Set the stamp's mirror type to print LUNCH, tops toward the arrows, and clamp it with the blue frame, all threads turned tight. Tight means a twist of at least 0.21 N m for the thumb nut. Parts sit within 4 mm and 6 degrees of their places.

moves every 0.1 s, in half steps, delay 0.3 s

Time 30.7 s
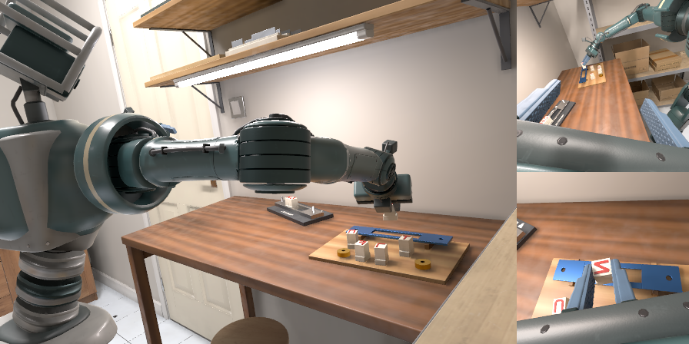C510 R563569463531560574592500461023e502517365 L420516538572519433433543440110e336553539

R449498602500470500500
R447500602500470500500
R447500602500472500500
R447500602500472500500e530502581
R447502602500472500500e526500585
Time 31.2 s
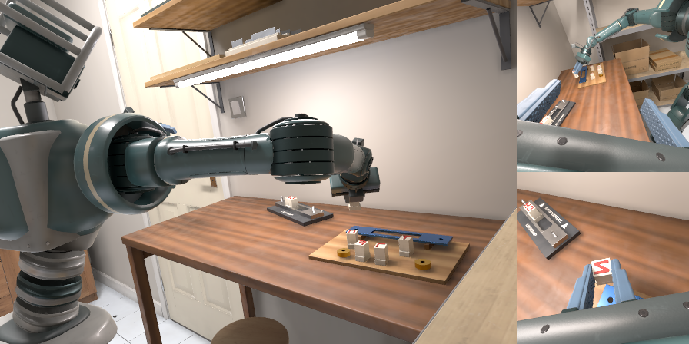C510 R550568490510560579599501487023e512519381 L420516538572519433433543440110e336553539

R450500600500472500500e520502589
R448502600500472500500
R448502600500472500500
R448504598500472500500
R450502598500474500500
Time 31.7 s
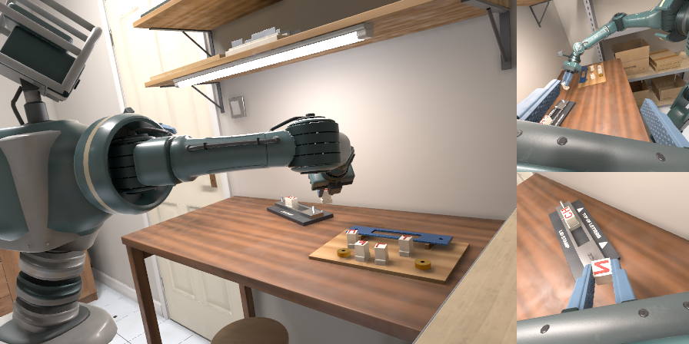C510 R537569514491560579599501510023e517520399 L420516538572519433433543440110e336553539

R452504596500474500500
R456506588500476500500
R467522561500484500500
R480536535502492500500
R491542518
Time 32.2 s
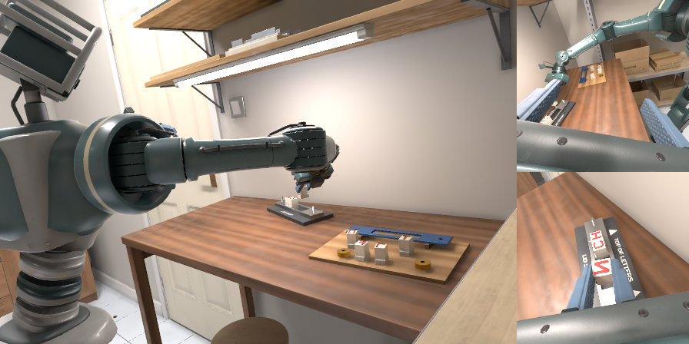C510 R522570543470561574593501537023e516525432 L420516538572519433433543440110e336553539

R498534510
R500520504
hold
hold
R500500500
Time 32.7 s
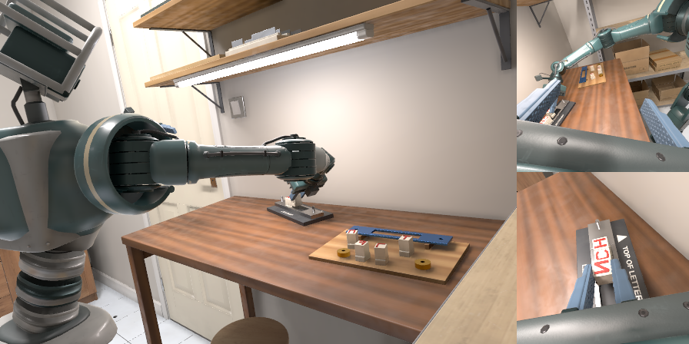C510 R520579548467560573591501540023e512531439 L420516538572519433433543440110e336553539

hold
R498500502
R498502504
R498506504498498500500
R500508504
R500510502
R500512502
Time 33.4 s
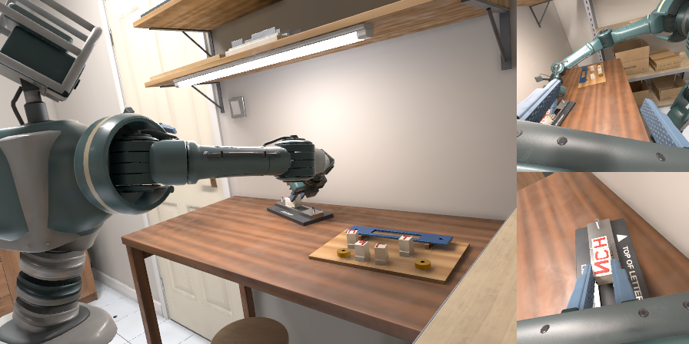C510 R519579549467560573592501540023e512531440 L420516538572519433433543440110e336553539

R500510500
R500510502
R500508500
R498506500
hold
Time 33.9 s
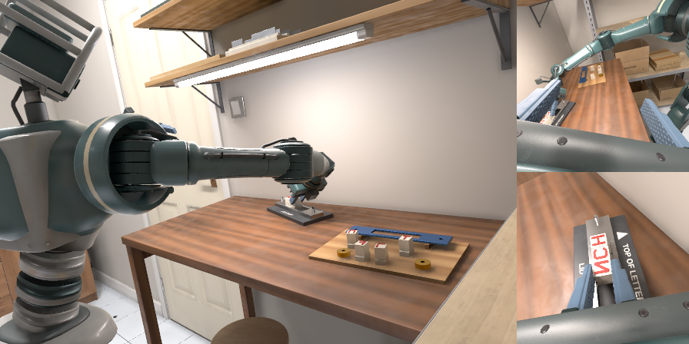C510 R519582549466561572591501541023e511533442 L420516538572519433433543440110e336553539

hold
R500504500500500500510
R500504500500500500508
R500502500
hold
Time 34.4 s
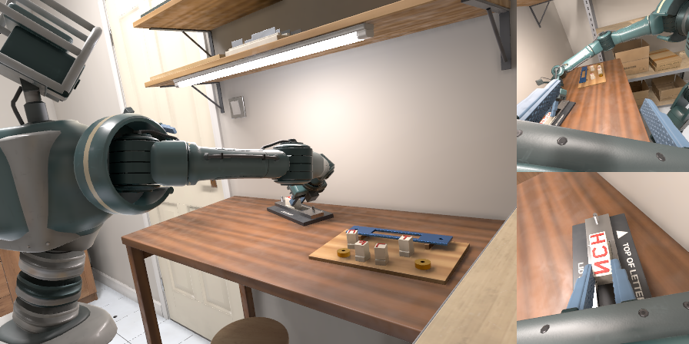C510 R519583549467560572591501541023e511533442 L420516538572519433433543440110e336553539

R500488500
R500474500
R506462490500512500503
R515460469498532498500e529446435
R518468459500540498500e529440431
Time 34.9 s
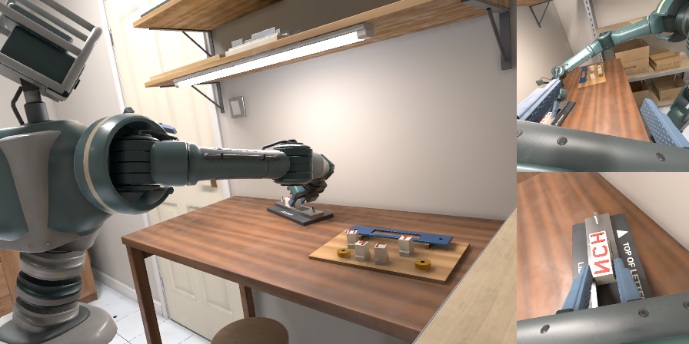C510 R519582549467560572591501541031e512532441 L420516538572519433433543440110e336553539

R511484468502530500500
R507498480500522502500
R507502484498518500500
R509498482500516500500
R507498482500516500500
